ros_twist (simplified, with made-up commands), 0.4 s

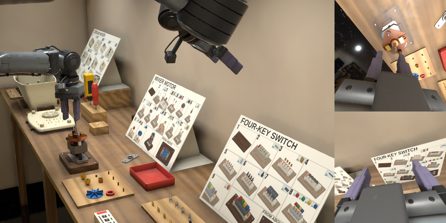R 471 -281 477, 74 -16 -65, -28 -95 -9, 94. L 354 351 193, -1 1 -100, 55 -84 -1, 34. Base. Camera -417 -1061 720, 63 72 -31, 75 -66 0

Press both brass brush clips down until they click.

right_twist: {linear: {x: 0.000, y: 0.000, z: 0.000}, angular: {x: 0.00, y: 0.00, z: 0.00}}
right_gripper: {position: 0.094}
left_twist: {linear: {x: 0.024, y: -0.004, z: -0.007}, angular: {x: -0.02, y: -0.02, z: 1.29}}
left_gripper: {position: 0.034}
cmd_vel: {linear: {x: 0.000, y: 0.000}, angular: {z: 0.000}}
